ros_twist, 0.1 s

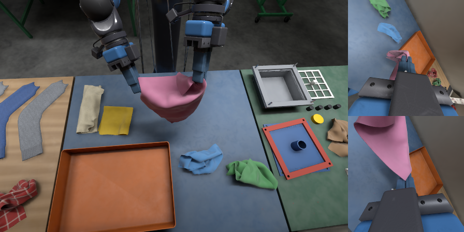R 474 -79 291, 60 38 -70, 80 -26 54, 5. L 488 94 374, 61 0 -79, 58 -68 45, 3. Base. Camera 738 10 704, -39 5 -92, 0 100 6

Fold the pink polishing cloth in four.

right_twist: {linear: {x: 0.007, y: -0.011, z: 0.107}, angular: {x: -0.56, y: -0.05, z: 0.02}}
right_gripper: {position: 0.000}
left_twist: {linear: {x: -0.001, y: 0.024, z: -0.024}, angular: {x: 0.17, y: 0.01, z: -0.26}}
left_gripper: {position: 0.006}
cmd_vel: {linear: {x: 0.000, y: 0.000}, angular: {z: 0.00}}
